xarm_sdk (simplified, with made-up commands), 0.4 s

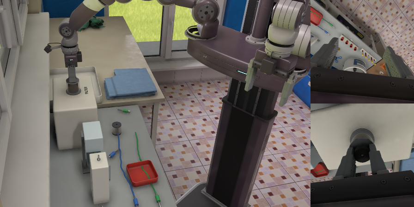R 432 -569 287, 0 -1 -100, -53 -85 0, 31. L 340 235 546, 0 0 -100, 0 100 0, 94. Base. Camera 1147 528 1019, -63 -54 -55, -68 73 6
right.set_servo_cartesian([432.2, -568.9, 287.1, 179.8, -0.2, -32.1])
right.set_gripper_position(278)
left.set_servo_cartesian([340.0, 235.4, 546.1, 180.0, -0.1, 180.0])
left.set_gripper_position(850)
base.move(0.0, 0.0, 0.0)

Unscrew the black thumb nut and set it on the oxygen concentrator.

right.set_servo_cartesian([431.4, -569.2, 287.7, 179.4, -0.1, 4.9])
right.set_gripper_position(0)
left.set_servo_cartesian([339.6, 235.2, 546.2, 180.0, -0.1, 180.0])
base.move(-0.2, -0.1, 0.0)
